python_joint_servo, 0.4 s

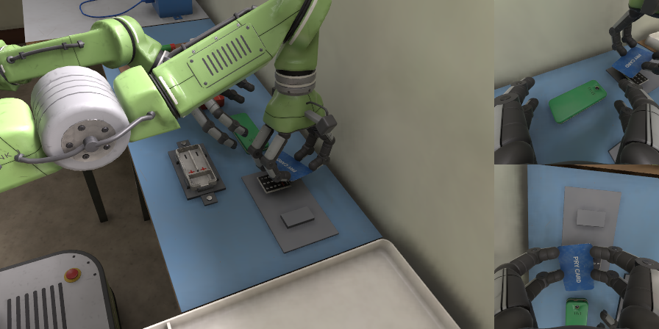R joints -5 20 64 27 44 -145 -128, 608 -204 44, 0 -22 -98, -99 -11 2, 39, tips 18 -30 131, 18 25 131, -18 28 131, -18 -26 131. L joints -22 -41 84 62 22 -54 96, 583 -33 50, 76 -41 -51, -48 -88 0, 124, tips 18 70 146, 18 -70 147, -18 -70 147, -18 70 146. Torso joints 569. Base. Camera 332 -585 513, 32 63 -71, 92 -40 5
right.servo_j([-0.093, 0.357, 1.111, 0.466, 0.770, -2.528, -2.241])
right.gripper.move(0.039)
right.move_thumb(0.018, -0.030, 0.131)
right.move_index(0.018, 0.025, 0.131)
right.move_middle(-0.018, 0.028, 0.131)
right.move_ring(-0.018, -0.026, 0.131)
left.servo_j([-0.388, -0.712, 1.474, 1.079, 0.381, -0.941, 1.668])
left.gripper.move(0.124)
left.move_thumb(0.018, 0.070, 0.146)
left.move_index(0.018, -0.070, 0.147)
left.move_middle(-0.018, -0.070, 0.147)
left.move_ring(-0.018, 0.070, 0.146)
torso.move(0.569)
base.move(0.000, 0.000, 0.000)

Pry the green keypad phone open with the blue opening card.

right.servo_j([-0.093, 0.357, 1.111, 0.466, 0.770, -2.527, -2.242])
right.gripper.move(0.024)
right.move_thumb(0.018, -0.026, 0.130)
right.move_index(0.018, 0.020, 0.128)
right.move_middle(-0.018, 0.020, 0.128)
right.move_ring(-0.018, -0.020, 0.129)
left.servo_j([-0.617, -0.656, 1.453, 1.042, -0.264, -1.069, 2.480])
left.move_index(0.018, -0.069, 0.147)
